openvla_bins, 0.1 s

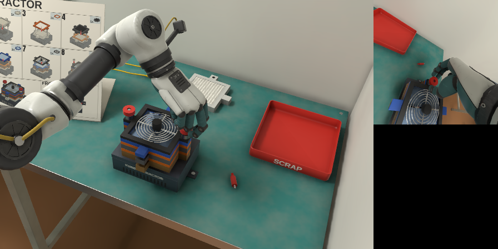R -1 2 849, -5 72 69, 82 42 -39, 25, tips 15 27 124, 24 67 125, 6 66 125, -10 41 66, -21 39 60. Base. Camera 733, 6 -73 -69

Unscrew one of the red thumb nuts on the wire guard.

128 128 128 129 105 106 66 128 128 128 128 127 129 127 128 128 128 128 128 128 128 128 128 128 128
